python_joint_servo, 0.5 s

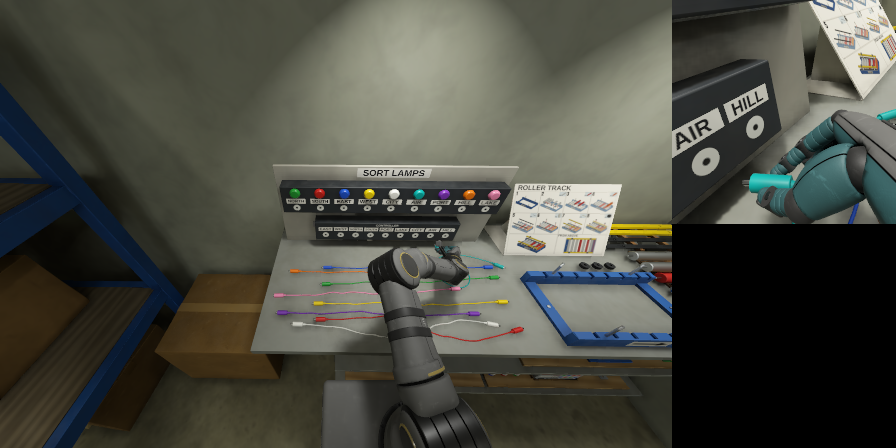R joints -15 72 -56 95 158 38 -44, 621 -251 79, 77 25 -59, 30 -95 0, 4, tips 13 28 104, 13 50 105, 6 38 53. Torso joints 578. Base. Head 0 42. Camera 24 158 738, 75 0 -66, 0 -100 0
arm.servo_j([-0.254, 1.254, -0.976, 1.658, 2.762, 0.661, -0.764])
arm.gripper.move(0.004)
arm.move_thumb(0.013, 0.028, 0.104)
arm.move_index(0.013, 0.050, 0.105)
arm.move_middle(0.006, 0.038, 0.053)
torso.move(0.578)
base.move(0.000, 0.000, 0.000)
head.move(0.001, 0.725)

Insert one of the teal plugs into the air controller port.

arm.servo_j([-0.508, 1.307, -1.096, 1.684, 2.815, 0.273, -0.469])
arm.gripper.move(0.000)
arm.move_thumb(0.015, 0.045, 0.098)
arm.move_index(0.016, 0.033, 0.098)
arm.move_middle(0.006, 0.038, 0.052)
torso.move(0.577)
